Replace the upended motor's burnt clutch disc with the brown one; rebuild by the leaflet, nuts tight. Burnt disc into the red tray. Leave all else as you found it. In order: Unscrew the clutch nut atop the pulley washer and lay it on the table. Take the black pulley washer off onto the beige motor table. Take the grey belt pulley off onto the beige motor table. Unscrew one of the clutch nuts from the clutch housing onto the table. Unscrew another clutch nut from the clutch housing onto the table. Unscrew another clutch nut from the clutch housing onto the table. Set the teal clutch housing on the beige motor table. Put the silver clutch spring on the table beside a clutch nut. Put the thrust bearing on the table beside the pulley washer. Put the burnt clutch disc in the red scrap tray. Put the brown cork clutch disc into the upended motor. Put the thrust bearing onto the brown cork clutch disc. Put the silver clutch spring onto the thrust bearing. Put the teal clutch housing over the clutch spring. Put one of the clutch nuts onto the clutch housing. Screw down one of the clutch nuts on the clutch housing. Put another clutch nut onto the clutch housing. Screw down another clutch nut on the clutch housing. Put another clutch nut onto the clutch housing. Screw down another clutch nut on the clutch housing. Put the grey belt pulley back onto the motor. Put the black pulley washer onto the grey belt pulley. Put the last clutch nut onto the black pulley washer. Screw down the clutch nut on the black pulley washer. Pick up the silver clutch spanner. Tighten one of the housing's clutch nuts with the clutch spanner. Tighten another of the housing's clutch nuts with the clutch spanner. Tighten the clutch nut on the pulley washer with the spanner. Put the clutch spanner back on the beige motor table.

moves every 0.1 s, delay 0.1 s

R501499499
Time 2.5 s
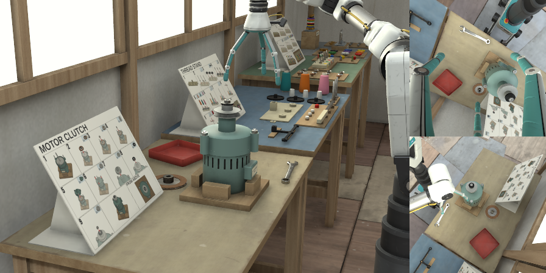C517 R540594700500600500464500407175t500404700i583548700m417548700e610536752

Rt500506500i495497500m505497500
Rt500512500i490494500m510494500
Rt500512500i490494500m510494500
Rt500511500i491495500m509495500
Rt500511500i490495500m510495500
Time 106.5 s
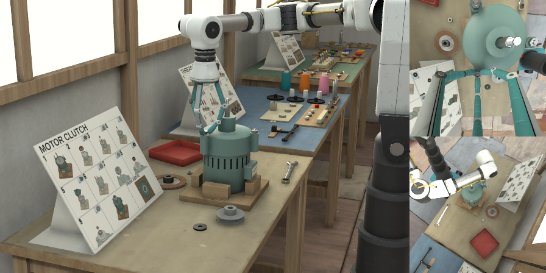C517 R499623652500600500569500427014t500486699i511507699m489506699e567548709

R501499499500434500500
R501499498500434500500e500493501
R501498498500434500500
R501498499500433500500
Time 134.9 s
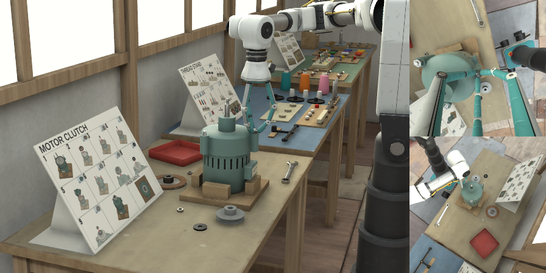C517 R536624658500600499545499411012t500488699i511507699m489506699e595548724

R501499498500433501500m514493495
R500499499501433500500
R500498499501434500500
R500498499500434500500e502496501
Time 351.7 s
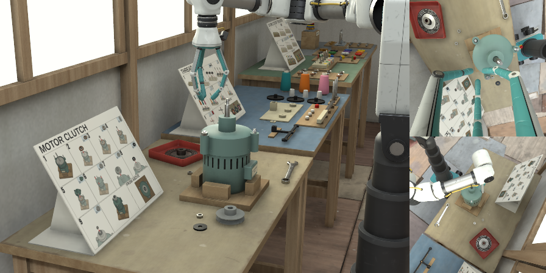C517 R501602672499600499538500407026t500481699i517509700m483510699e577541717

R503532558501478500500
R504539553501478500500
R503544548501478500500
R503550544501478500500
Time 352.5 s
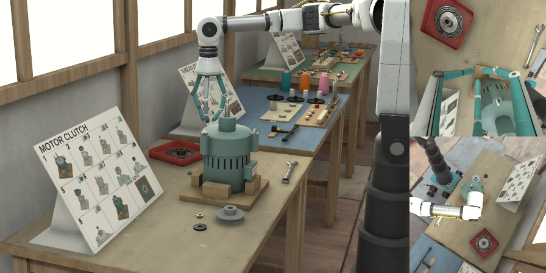C517 R503632708500600499580499440026t500481699i517509700m483510699e590550722

R502565512501479501500e495521493
R501564507500481501500e492523490
R501561503501482501500
R501550501501486501500
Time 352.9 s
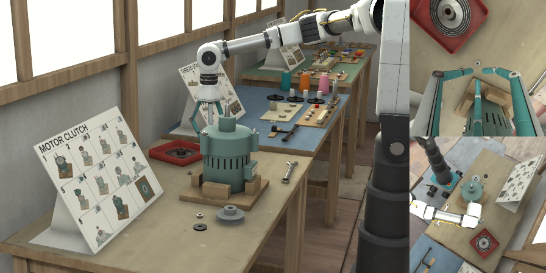C517 R503652714501600499592499460026t500481699i517509700m483510699e589558720

R501536499501489501500
R501519499
hold
hold
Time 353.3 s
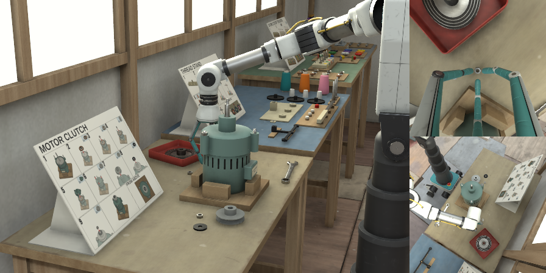C517 R503670715500600500597500476026t500481699i517509700m483510699e586564717

hold
R500502500500498500500
R499506501500496500500
R499511501
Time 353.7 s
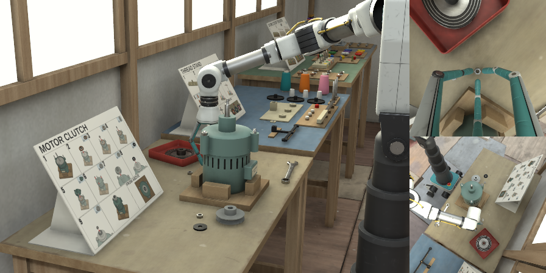C517 R503671715500600500597500477026t500481699i517509700m483510699e586564716

R500512500500498500500
R501509499
hold
hold
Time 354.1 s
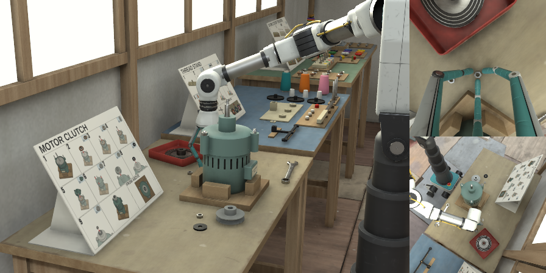C517 R503675715500600500598500480026t500481699i517509700m483510699e585567715

Rt500503500i498499500m502499500
Rt500505500i496498500m504498500
hold
Rt500505500i496498500m504498500
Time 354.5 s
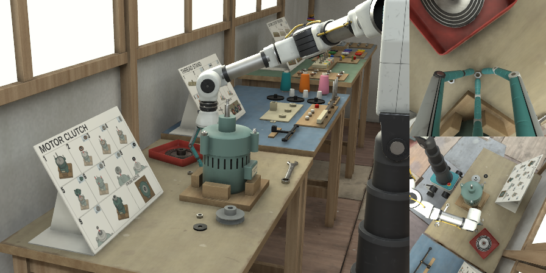C517 R503675715500600500598500481020t500484699i515509699m486508699e585567715

R501500499t500505500i496498500m504498500
Rt500505500i496498500m504498500
Rt500501500i499499500m501499500
Rt500504498i494496497m506496497
Rt500508496i489493495m511493495
Rt500511495i486492494m514492494
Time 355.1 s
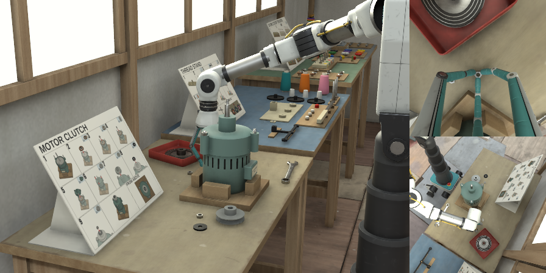C517 R503675715500600500598500481015t500487700i513507700m488507700e585567715

R501499499t500511496i487493495
R501493499t500510497
R501485499
R500473499
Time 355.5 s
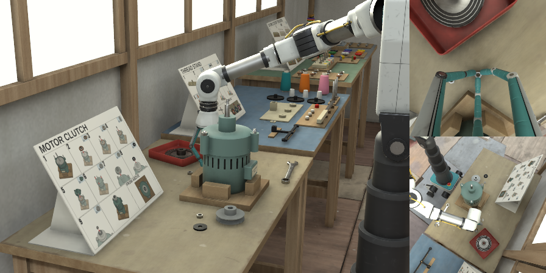C517 R503675715500600500598500481012t500489698i512507699m489507699e585567715

R501464499
R501453499
R501445499
R501448498
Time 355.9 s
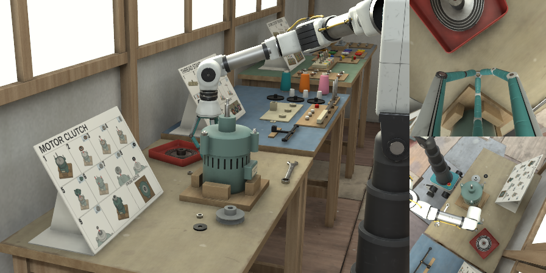C517 R503664716500600500598500480012t500488699i512507699m489507699e588561718

R501457498500499500500
R501474499500496499500
R500487498500492499500
R500496497500487499500
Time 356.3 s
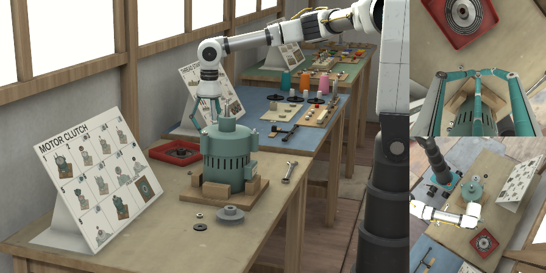C517 R503648716500600500598500482012t500488699i512507699m489507699e590555721

R501497497500484500500
R502494497500482500500
R502491497500480500500
R502488495500479500500
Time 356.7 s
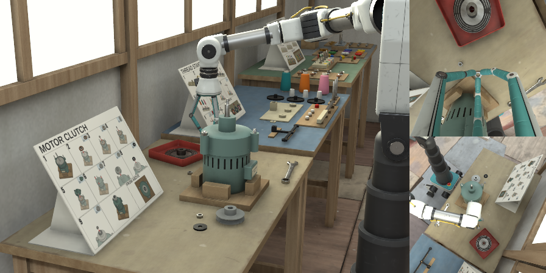C517 R503647715500600500600500497012t500488699i512507699m489507699e590554721

R502487495500478500500
R502486495500477500500
R502486496500477500500
R502486496500477500500
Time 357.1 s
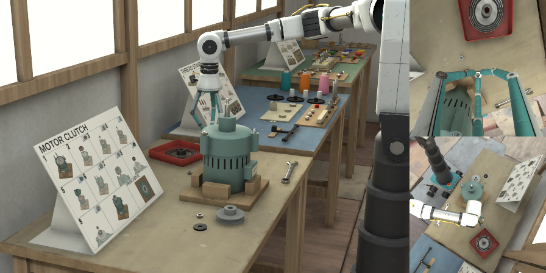C517 R503643714500600500596500526012t500488699i512507699m489507699e591553722

R502486496500477500500
R502486495500477500500
R502486494500477500500
R502486494500477500500
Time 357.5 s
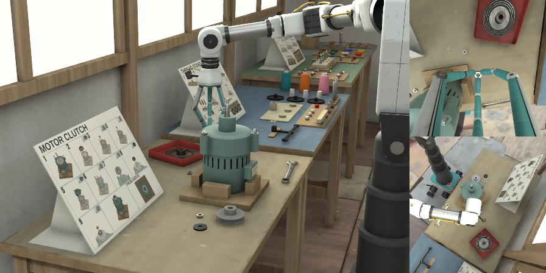C517 R504638713500600500585500553012t500488699i512507699m489507699e592551722

R502487494500478500500
R502487494500478500500
R502487494500477500500
R503486494500477500500
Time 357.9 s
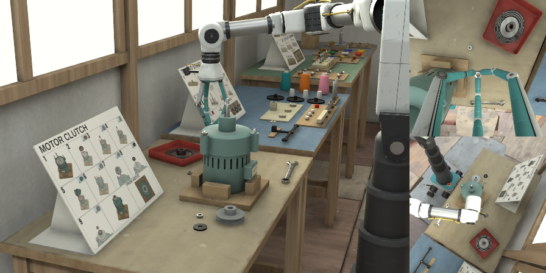C517 R504634711500600500570500572012t500488699i512507699m489507699e592549723

R503487494500477500500
R503487493500477500500
R503487493500477500500i487493495m512491495
R503487492500477500500
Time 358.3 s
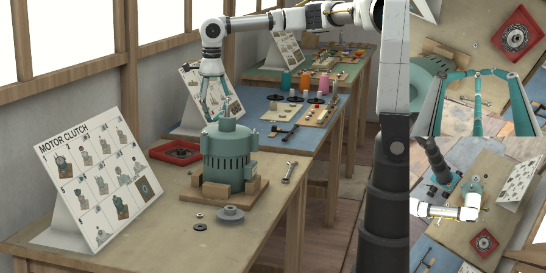C517 R505630709500600500543500590012t500488699i512507699m489507699e593548723

R503487492500477500500e499493501
R503487492500477499500
R503488492500477499500
R503488492500477500500
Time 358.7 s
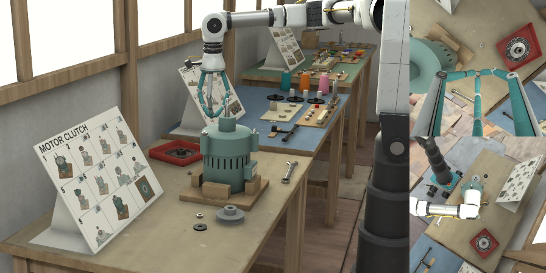C517 R506625707500600500516500599012t500488699i511507699m489506699e593545724

R503488493500477500500
R503487493500478500500m513493495
R503487492500478500500
R503487492500477500500
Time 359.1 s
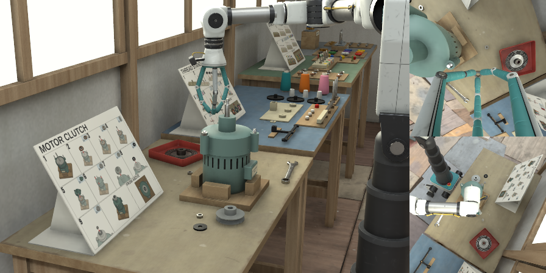C517 R507621705500600500488500599012t500488699i511507699m489506699e593544724

R503487492500477500500
R503488492500477500500
R503489491500477500500
R504490491500477500500
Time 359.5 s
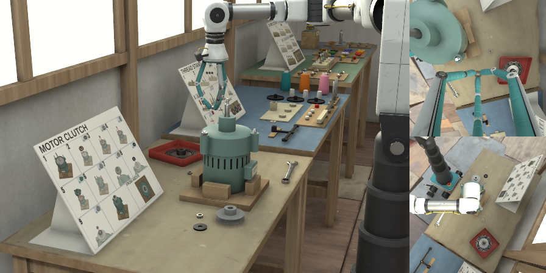C517 R507617702500600500460500592012t500488699i511507699m489507699e594542724

R504491490500477500500
R504492489500477500500
R504493488500477500500
R505494488500477500500
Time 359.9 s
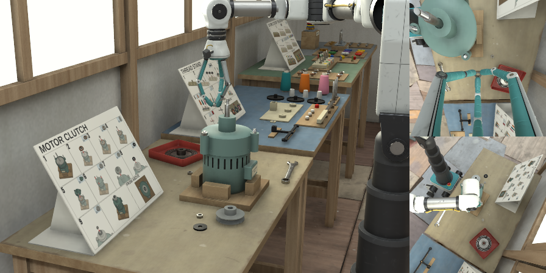C517 R509614699500600500436500577012t500488699i511507699m489507699e594541725

R505495487500477499500
R505496487500478499500
R505497486500478500500
R505497486500477500500
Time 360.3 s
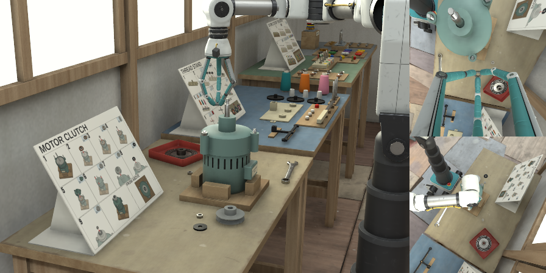C517 R510613695500600500417500556012t500488699i511507699m489507699e594541724

R506497487500477500500e502497501
R506498486500477500500
R505501486500478500500
R505505488500480500500
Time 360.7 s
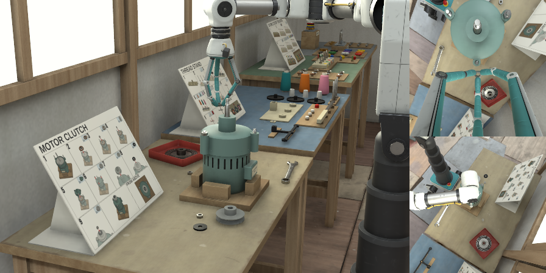C517 R511612691500600500405500530012t500488699i511507699m489507699e594540725

R504510490500484500500
R503515493500490500500
R502518495500495500500
R501514497500498500500
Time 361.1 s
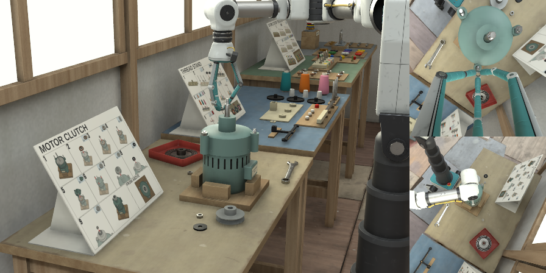C517 R513615687500600500400500510012t500488699i511507699m489507699e593541724

hold
hold
hold
R501499499500498500500
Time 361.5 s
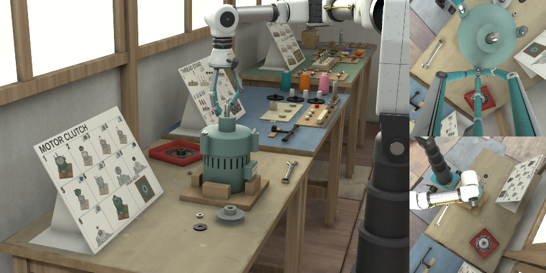C517 R513619687500600500400500508012t500488699i511507699m489507699e593543724

R501500499500495500500
R501501499500492500500
R501502498500490500500
R502503498500491500500
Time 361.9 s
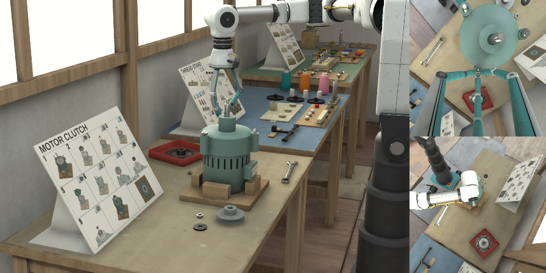C517 R513620687500600500400500501012t500488699i511507699m489507699e593543724

R502504498500493500500
R501506499
R501506499
R500504499
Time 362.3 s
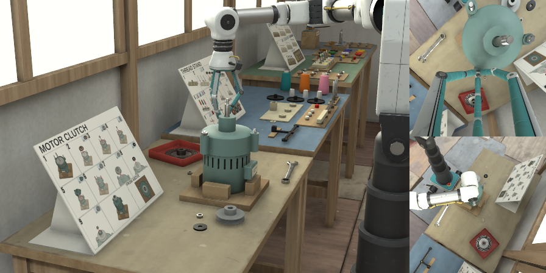C517 R513622687500600500400500494012t500488699i511507699m489507699e594544724

Rt500509498i487492495m514493495
hold
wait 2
R501499499500505500500
R501499499500513500500
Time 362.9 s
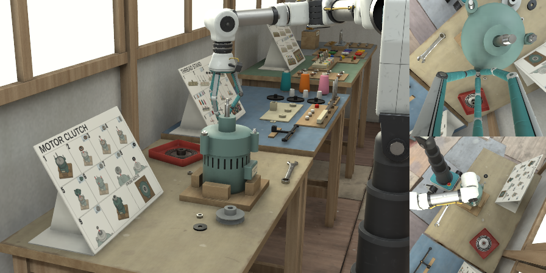C517 R513623687500600500400500494012t500488699i511507699m489507699e593544724

R501499499500531500500
R501499498500548500500
R501499498501559500500t500509497m512491495e500499500
R500499498501562500500
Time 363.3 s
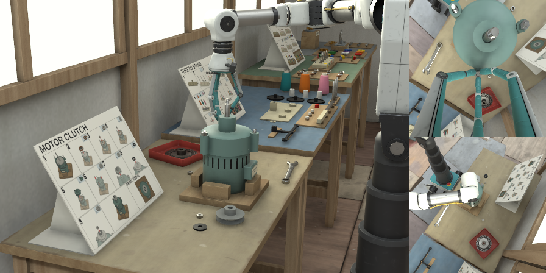C517 R513623687500600500403500526012t500488699i512506699m490508699e594545724

R500499499500563500500
R500499499500563501500
R501499499500564501500i486495495m512491495
R501500499500564500500
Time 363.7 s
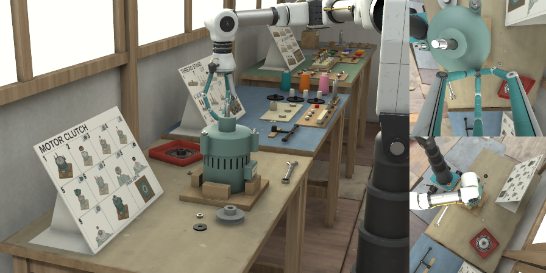C517 R513623687500600500448500586012t500488699i512505699m490507699e593545724

R500499499500564500500
R500499499500564500500
R500499499500563500500e500500500
R501499499500563500500
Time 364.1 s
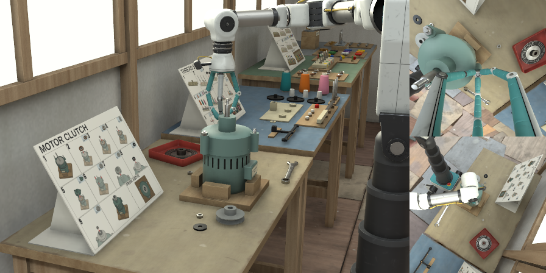C517 R513623687500600500524500597012t500488699i511506699m489506699e594546724

R501499500500564500500
R501499500500564500500
R501500499500564500500
R501500499501563500500
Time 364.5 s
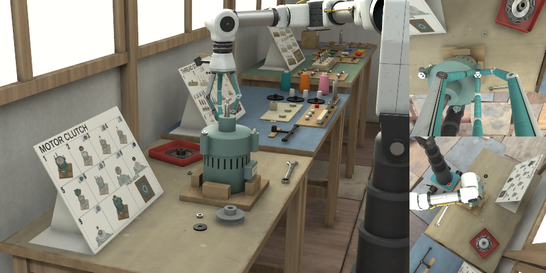C517 R513623687500600499585501552012t500488699i511506699m489506699e594546724

R501499499501563499500
R501499499500564499500e500500500
R501499499500564500500
R501499499500564500500
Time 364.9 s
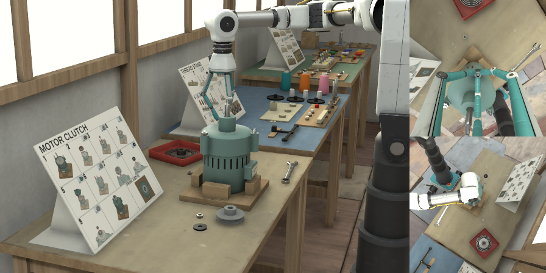C517 R513623687500600500599500487012t500488699i511506699m489506699e594547724

R501499499500563500500
R501500499500563500500
R501499499500564500500
R501499499500564500500
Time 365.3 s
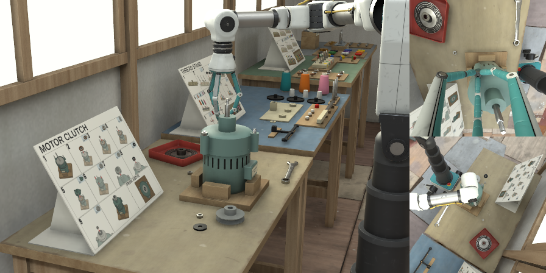C517 R513623687500600499553500415012t500488699i511506699m489506699e594548724

R501499499500564500500
R500499499500563500500e500500500
R500500499500563500500
R500499499500560500500
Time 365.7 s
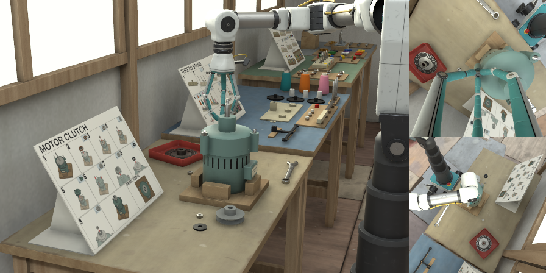C517 R513623687499600500478500402012t500488699i511507699m489506699e594549724

R500499499500542500500
R500499499500522500500
hold
hold
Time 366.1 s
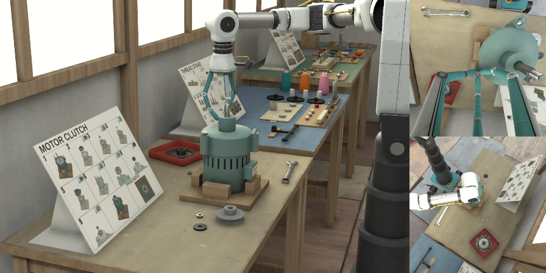C517 R513623687500600500430500429012t500488699i512506699m490506699e594549724

hold
R500499499500497500500t500507497i490495496m509493496
R500499499500494500500t500503499i497498499m503498499
R500499499500485500500t500499500i501500500m499500500
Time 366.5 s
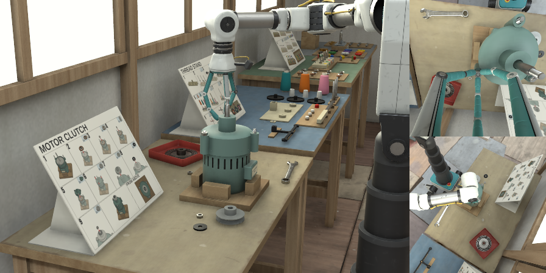C517 R513623687500600500430500429013t500488699i512507699m490506699e594549724

R501500498500475500500t500499500i501501500m499501500
R501500498500459500500t500498500i501501500m498501500
R501500498500447500500t500498500i502501500m498502500
R501499499500440500500t500494500i504502500m496503500
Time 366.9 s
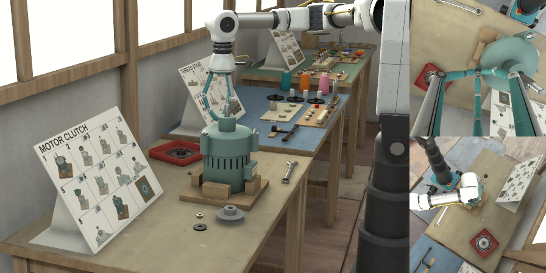C517 R513623687500600500459500409018t500485699i514508699m487507699e594549724

R501499499500437500500m496502500e501495501
R501499499500437500500
R501499499500437500500
R501499499500437500500
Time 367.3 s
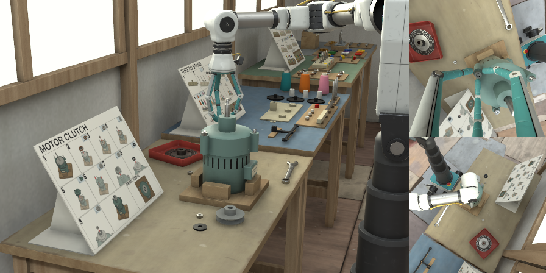C517 R513623687500600499534499406027t500480699i518510699m483510699e594548724

R500499499500436501500
R500499498500436501500
R501499498500436501500
R501499498501436500500
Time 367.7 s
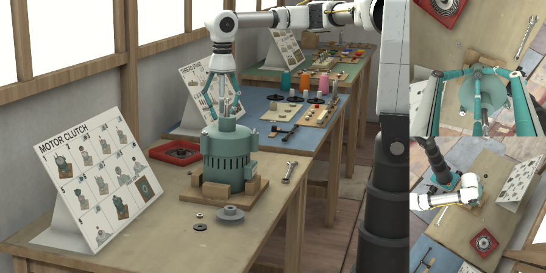C517 R513623687500600499590500457027t500480699i518510699m483510699e594548724

R501499499501436500500e501496501
R500499499500437500500
R500499499500437500500
R500499499500437500500
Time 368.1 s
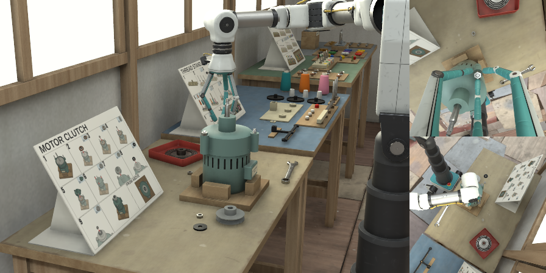C517 R513623687500600500594500533027t500480699i518510699m483510699e593547724

R501499498500436500500
R501499498500436500500
R501499498500436500500e501496501
R501499499500437500500
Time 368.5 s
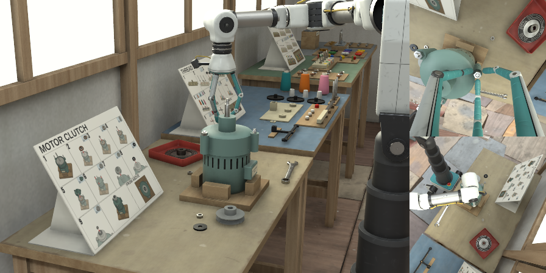C517 R513623687501600500543500590027t500480699i518510699m483510699e593546724

R501499499500437500500
R501499499500437500500
R501499499500436500500
R501499499500436500500
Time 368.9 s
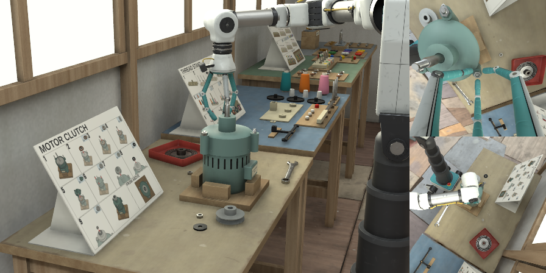C517 R513623687500600500468500595027t500480699i518510699m483510699e593545724

R501499499500436500500
R501499498500437500500
R501499498500440500500e502497501
R500499498500458500500
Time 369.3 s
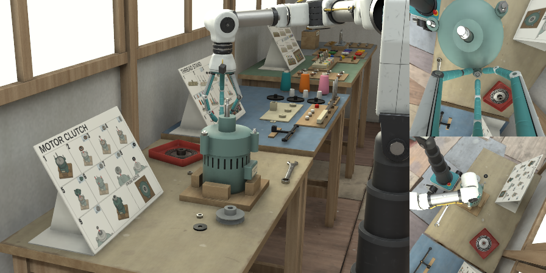C517 R513623687500600500410500544027t500480699i518510699m483510699e593545724

hold
hold
R501499499500499500500
R501499499
